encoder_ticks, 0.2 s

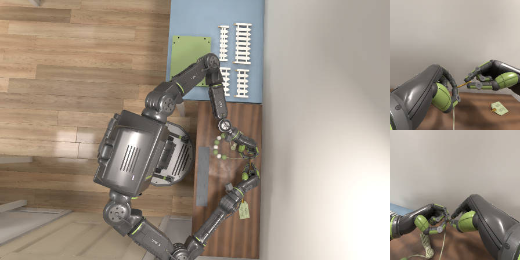R joints 75 24 -96 90 52 -8 76, 512 127 141, -15 77 -62, 88 39 28, 0, tips 15 40 125, 16 55 126, 6 44 68, -10 42 60, -21 40 55. L joints 39 61 -71 119 -26 -37 153, 510 156 106, 49 -73 -47, -87 -44 -22, 0, tips 18 -38 105, 19 -51 107, 7 -45 63, -10 -43 56, -22 -42 50. Torso joints 405. Base. Camera 242 77 1263, -4 10 -99, 94 35 0
2906,2323,957,3071,2641,1958,2917,0,15,40,125,16,55,126,6,44,68,-10,42,60,-21,40,55,2491,2745,1240,3398,1750,1631,3789,0,18,-38,105,19,-51,107,7,-45,63,-10,-43,56,-22,-42,50,405,0,0,2048

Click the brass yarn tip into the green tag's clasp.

2911,2318,949,3061,2647,1965,2917,0,16,45,123,17,50,124,6,44,69,-10,41,60,-21,40,56,2493,2743,1240,3391,1752,1636,3790,0,19,-46,101,21,-44,103,7,-45,63,-11,-43,55,-22,-42,50,405,-1,0,2048
